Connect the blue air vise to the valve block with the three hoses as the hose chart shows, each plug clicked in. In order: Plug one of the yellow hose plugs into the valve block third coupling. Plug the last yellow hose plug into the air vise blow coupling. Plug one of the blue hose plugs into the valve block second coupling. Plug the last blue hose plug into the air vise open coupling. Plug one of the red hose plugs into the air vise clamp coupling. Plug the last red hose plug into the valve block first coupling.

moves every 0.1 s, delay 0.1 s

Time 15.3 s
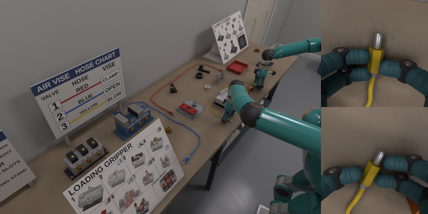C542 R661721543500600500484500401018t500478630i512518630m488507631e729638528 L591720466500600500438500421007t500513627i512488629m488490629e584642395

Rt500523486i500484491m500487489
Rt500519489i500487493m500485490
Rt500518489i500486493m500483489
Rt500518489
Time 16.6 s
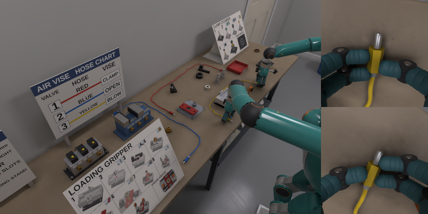C542 R664720546500600500484500401009t500484629i512513630m488507630e731636527 L591720466500600500438500421007t500513627i512488630m488490629e584642395

R502501502t500510494i500493496m500490494
R501501501t500503498i500498499m500496498
Rt500499500i500501500m500501500
Rt500498500i500502500m500502500
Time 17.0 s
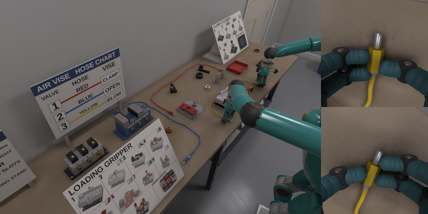C542 R665720547500600500484500401010t500483629i512513630m488507631e732636527 L591720466500600500438500421007t500513627i512488630m488490629e584642395

Rt500497500i500504500m500503500
Rt500496500i500505500m500504500
Rt500493500i500507501m500513500
Rt500497500i500504501m500511500
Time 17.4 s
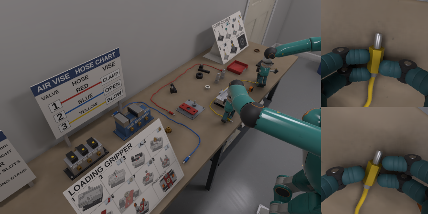C542 R665720547500600500484500401018t500480629i512517630m488511631e732636527 L591720466500600500438500421007t500513627i512488630m488490629e584642395

hold
Rt500501500i500501500
hold
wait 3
R499500501500502500500
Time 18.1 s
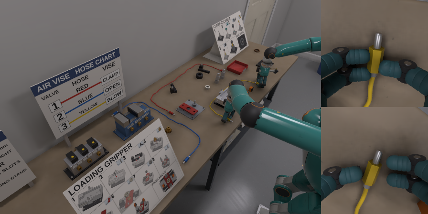C542 R665720547500600500484500401026t500478629i512521631m488521631e732636527 L591720466500600500438500421007t500513627i512488630m488490629e584642395

R499500501500504500500
R499500501500507500500
R498500501500511500500
R497500502500514500500
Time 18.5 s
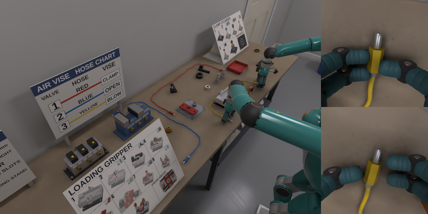C542 R665720547500600500475500403026t500478629i512521631m488521631e732636527 L591720466500600500438500421007t500513627i512488630m488490629e584642395

R497500502500515500500
R498500502500514500500e495498501
R498500502500512500500
R499500502500510500500
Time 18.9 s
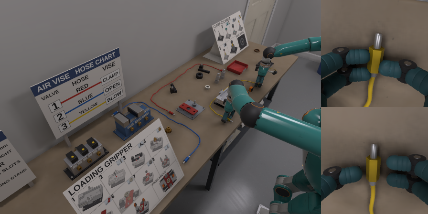C542 R664720548500600500456500410026t500478629i512521631m488521631e731636527 L591720466500600500438500421007t500513627i512488630m488490629e584642395

R499501501500508500500
R499502501500505500500
R499502500500503500500
hold
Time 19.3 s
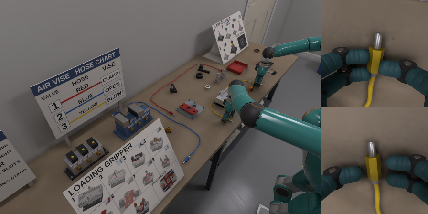C542 R663721549500600500446500416026t500478629i512521631m488521631e730636527 L591720466500600500438500421007t500513627i512488630m488490629e584642395

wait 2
Rt500506500i500495500m500495499
hold
Ri500495500m500495500
Rt500503500i500495500m500495500
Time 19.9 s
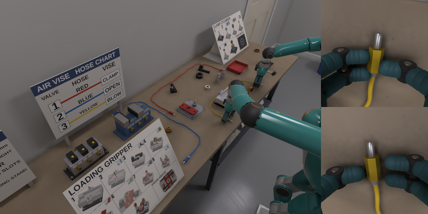C542 R663721548500600500446500416019t500482629i512518631m488518630e730636527 L591720466500600500438500421007t500513627i512488630m488490629e584642395

Ri500495500m500495500
Rt500502500i500495500m500495500
Rt500498500i500500499m500498500
Rt500506496i500495497m500495497
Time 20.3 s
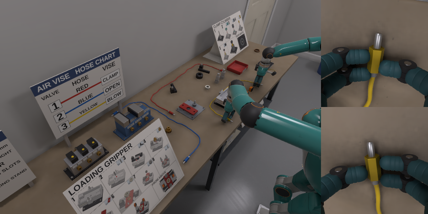C542 R663721548500600500446500416012t500484630i512513631m488513631e730636527 L591720466500600500438500421007t500513627i512488630m488490629e584642395

Rt500514491i500489493m500490493
Rt500519487i500485491m500485490
Rt500517489i500485492m500486492
Rt500517489i500484492m500486492
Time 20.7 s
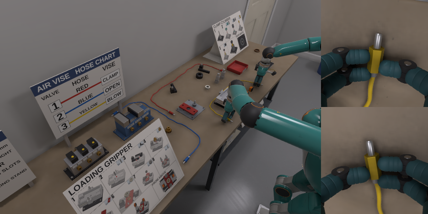C542 R663721548500600500446500416008t500487628i512512629m488511629e730636527 L591720466500600500438500421007t500513627i512488630m488490629e584642395

hold
Rt500518488m500485492
Ri500483492
R499498501 L500499501
R497493501 L499493503
R492482502t500518488 L497481507
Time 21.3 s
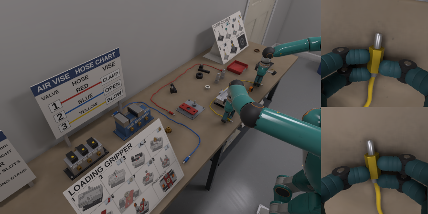C542 R663720548500600500446500416007t500487629i512511630m488510630e730636527 L591720466500600500438500421007t500513627i512488630m488490629e584642395

R488470502t500516491i500486493m500488494 L495468511t500483489i500517491m500516491
R486461502501498501500t500515491i500487493 L495460514501503501500
R485455503503494502500 L494455515503506502500
R485453503505490503500t500515490i500486493 L495452515505510503500
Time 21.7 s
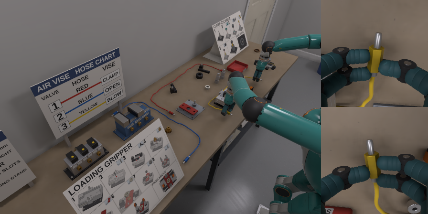C542 R658708549499600501447500415006t500487630i512511631m488509631e728634527 L589708470500600501437500423007t500513628i512488630m488490630e585636397

R486453502506487503500 L495452513506513504500
R487454501507486503500 L495452512507514505500
R487455501508485504500 L495452512508515506500
R487455501509484504500 L496452512507516507500
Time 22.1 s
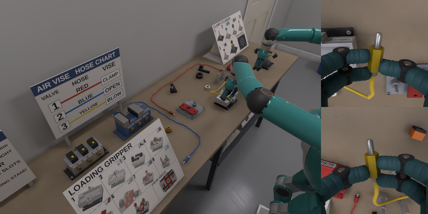C542 R652688551494599509463506407006t500487630i512511631m488509631e728629527 L587687477495599510424503435007t500513628i512488630m488490630e587625396

R488454502509485503500 L496452513507515507500
R488455502509485502500 L495453513507515507500
R487456502509485502500 L495454512506515508500
R488457501509486502500 L494457509505514508500
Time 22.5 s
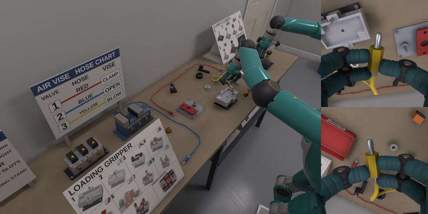C542 R647667552486597520485518403006t500487630i512511631m488509631e727625526 L585665482489597524410500455007t500513628i512488630m488490630e588616395

R488459500510485501500 L494460507505515509500
R487463499510485500500 L492464503503515510500
R486468497509485500500e488493499 L490469499501515510500
R485474496509485499500e489493499 L489475495500515510500
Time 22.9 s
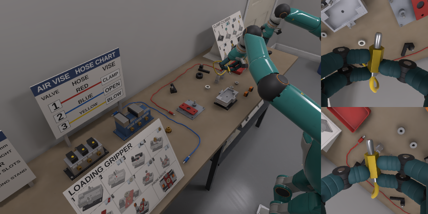C542 R641649552479593530507532405006t500487630i512511631m488509631e722623526 L582647485482593533403490476007t500513628i512488630m488490630e591608393

R486479495509485498500 L488481491499514510500
R485483492508484498500 L487486487497514510500
R485488491507485497500 L486492484495514510500
R485493490507485496500 L485496481494513510500
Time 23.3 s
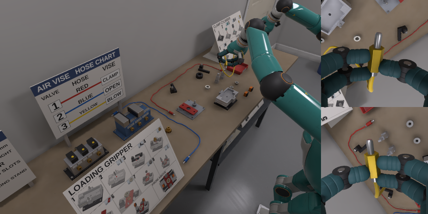C542 R634639550473589536529543415006t500487630i512511631m488509631e717620526 L577638482476590536403475499007t500513628i512488630m488490630e590604389

R485496489507484496500 L485498480494513510500
R485499488507484496500 L485498479493514510500
R485499488507485496500 L485499479493514509500
R485499488507485495500 L485499479493513509500
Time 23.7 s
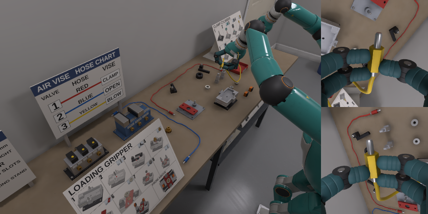C542 R628637546470587538551549429006t500487630i512511631m488509631e712620526 L570637473470589534410461521007t500513628i512488630m488490630e586603381

R485499488507484495500 L484499479492513509500
R485499488507484495500 L484499479492513509500
R485499488507485495500 L485499479492513509500
R485499488507485495500 L485499479491513509500
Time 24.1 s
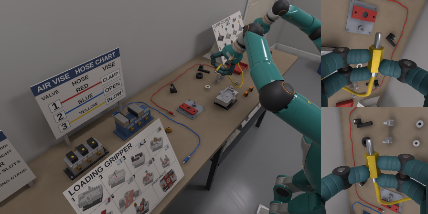C542 R621637541467586540570550449006t500487630i512511631m488509631e706620526 L563636464464588531423453543007t500513628i512488630m488490630e583603374

R485498488508485495500 L485498479491513509500
R485498488508485495500 L485498479491513509500
R484499487508485495500 L485499478491512509500
R485499488508485495500 L484499479491512508500e498496482
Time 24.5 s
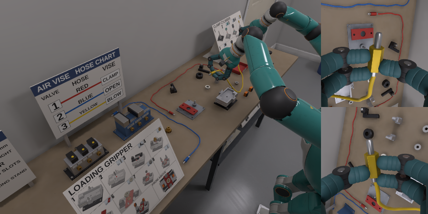C542 R614636535465584542583549472006t500487630i512511631m488509631e700620525 L556636455457586528441450564007t500513628i512488630m488490630e581602366

R485499488508485495500 L484498479491513508500
R485498488508486495500 L485497479490513508500
R485500488508486494500 L485500479489512508500
R485499488508486494500 L485499479490512508500
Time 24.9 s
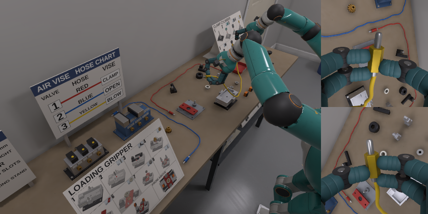C542 R607635530462582544590543498006t500487630i512511631m488509631e694619524 L549635445451584525461454580007t500513628i512488630m488490630e580601358

R485498488508486495500 L485498479490512508500
R485498488509486495500 L485499479489512508500
R485498489509486494500 L485499479489512508500
R485499489508486494500 L485499480490511507500
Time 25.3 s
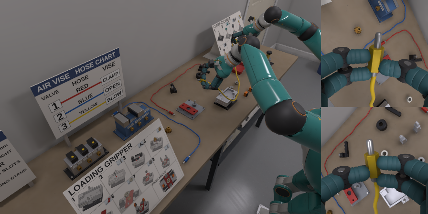C542 R600635525459579545591534522006t500487630i512511631m488509631e688618522 L542634436445581522483464592007t500513628i512488630m488490630e579601351

R487499490507488495500 L487498482491510506500
R490499492507490496500 L489498485492508505500
R492499493505492497500 L492499489493506504500
R494499495504494498500 L494500492495505503500
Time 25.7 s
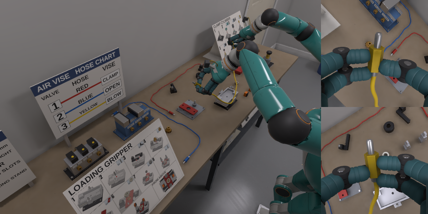C542 R594634521458578547588523542006t500487630i512511631m488509631e683617520 L536634428441578519500476597007t500513628i512488630m488490630e579602344

R495500497503496498500 L495500493496504503500
R497500498 L497500495
R499500499500499500500
hold
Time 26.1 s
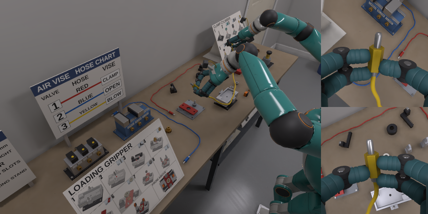C542 R592634519457577547585518549006t500487630i512511631m488509631e681617519 L534634425439577518507482598007t500513628i512488630m488490630e579602342

hold
hold
hold
B501501500
B505505498
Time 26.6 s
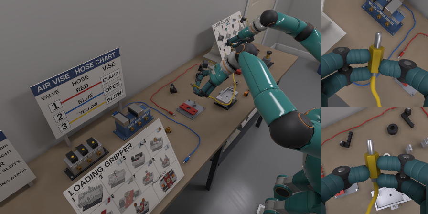C542 R592634519456577547585518549006t500487630i512511631m488509631e681617519 L534634425439577518507482598007t500513628i512488630m488490630e579602342

B511510496
L497501500 B516515494
B521520492
B526524490
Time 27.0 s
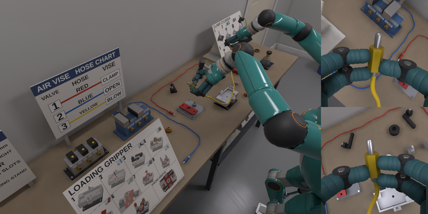C542 R589634519457577547585519548006t500487630i512511631m488509631e677617518 L529633426439577519508482598007t500513628i512488630m488490630e573602342

L499500499500501500500 B530528489
B533531488
B535533486
B537534485
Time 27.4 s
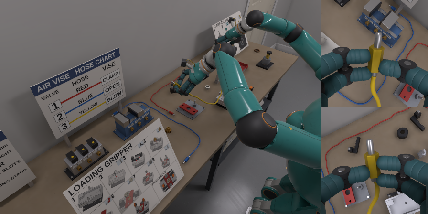C542 R575634519458577548587519546006t500487630i512511631m488509631e664617515 L513634428440577521512482598007t500513628i512488630m488490630e554602342

B538535485
L500500501 B539536486
B538535486
B536534486
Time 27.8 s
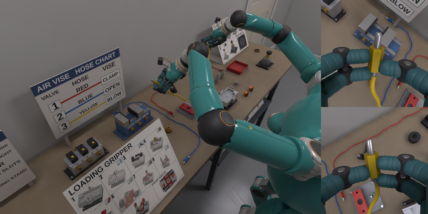C542 R559634520460577550589519542006t500487630i512511631m488509631e648617512 L492634432441577524516482597007t500513628i512488630m488490630e529602345

B534532487
B531529488
B527525490
B523522491
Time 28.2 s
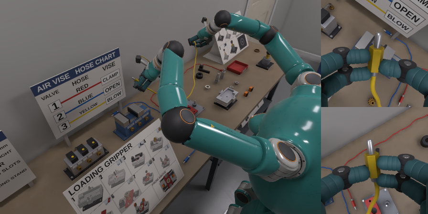C542 R543634522463577552591518538006t500487630i512511631m488509631e632617510 L473634436442577526520482596007t500513628i512488630m488490630e507602347

B519517493
B514512495
B508508497
hold
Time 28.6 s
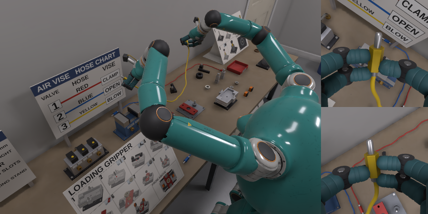C542 R535634523464577553592518536006t500487630i512511631m488509631e623617509 L462634439442577528522482596007t500513628i512488630m488490630e495602350

B500503500
B500505500
B501510499
B502514499
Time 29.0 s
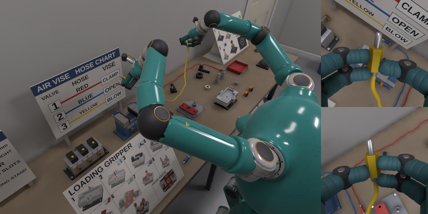C542 R534634522464577553592519536006t500487630i512511631m488509631e622617508 L462633438442577528522482596007t500513628i512488630m488490630e493602349

B502518499
B502521499
B503524498
B503527498
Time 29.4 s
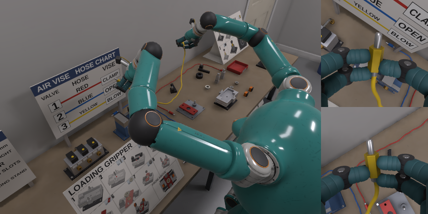C542 R529634517464577553592518535006t500487630i512511631m488509631e617617503 L456634433442577528523482596007t500513628i512488630m488490630e488602344

B503530498
B503533498
B504535498
B504536498
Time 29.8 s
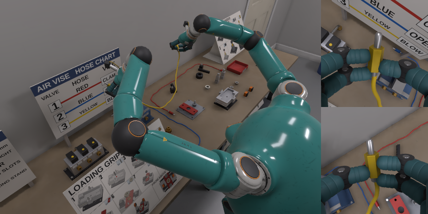C542 R520634509464577553592519535006t500487630i512511631m488509631e608617494 L447634426443577528523482596007t500513628i512488630m488490630e478602336

B504536498
B503537498
B503538498
B504538497
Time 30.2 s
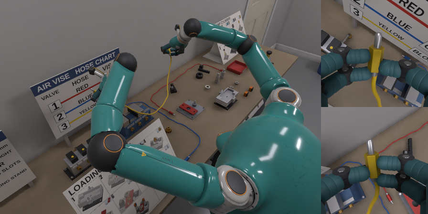C542 R509634499465577553592518534006t500487630i512511631m488509631e597617483 L435634416443577529524482595007t500513628i512488630m488490630e466602326

B504538497
B504537498
B504535498
B503533498
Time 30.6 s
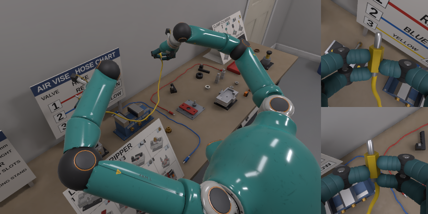C542 R498634488465577554592518534006t500487630i512511631m488509631e586617472 L423634405443577529525482595007t500513628i512488630m488490630e453602315

B503531498
B503530498
B503527498
B502524499
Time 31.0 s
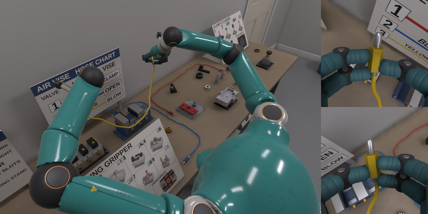C542 R488634478466577554593518533006t500487630i512511631m488509631e576617462 L414634396443577530525482595007t500513628i512488630m488490630e443602307

B502520499
B502517499
B501513499
B501509500
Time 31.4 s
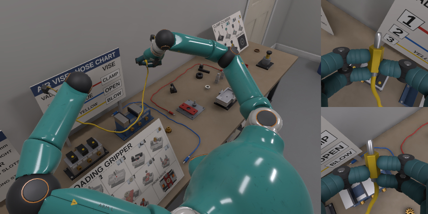C542 R482634472466577554593518533006t500487630i512511631m488509631e570617456 L407634391443577530526482595007t500513628i512488630m488490630e436602301

B501505500
hold
hold
hold
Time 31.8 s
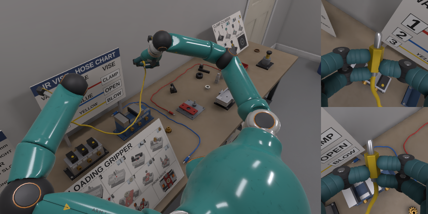C542 R480634471466577554593518533006t500487630i512511631m488509631e568617454 L405634389443577530526482595007t500513628i512488630m488490630e434602299

hold
hold
hold
Le504492500
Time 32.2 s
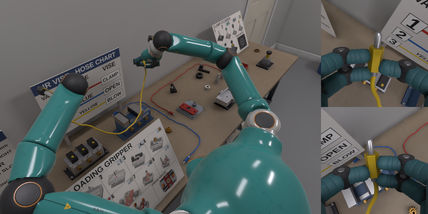C542 R480634471466577554593518533006t500487630i512511631m488509631e568617454 L405634389443577530526482595007t500513628i512488630m488490630e434602299

Le508485497
Le510482497
Le509485498
Le510484498
